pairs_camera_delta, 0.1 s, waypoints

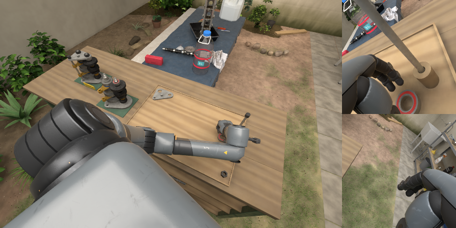R 576 241 306, 0 59 81, 68 -59 43, 96, tips 17 -13 122, 29 106 123, 6 107 125, -18 107 121. L 270 109 761, 0 59 81, -8 80 -59, 56, tips 17 -11 124, 27 -83 125, 6 -83 125, -13 -40 67. Base. Head 43 54. Camera 721, 0 -59 -81

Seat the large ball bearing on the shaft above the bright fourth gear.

R: position x=+0 y=+0 z=+0 thumb thumb_x=+0 thumb_y=+0 thumb_z=+0 | L: position x=+0 y=+10 z=+14 rotation rx=+0.0 ry=+0.1 rz=-0.1 thumb thumb_x=+0 thumb_y=+0 thumb_z=+0 index index_x=+0 index_y=+0 index_z=+0 ring ring_x=+0 ring_y=+0 ring_z=+0 | base forward=+0 left=+0 turn_left=+0.0 | head pan=-0.3 tilt=+0.0
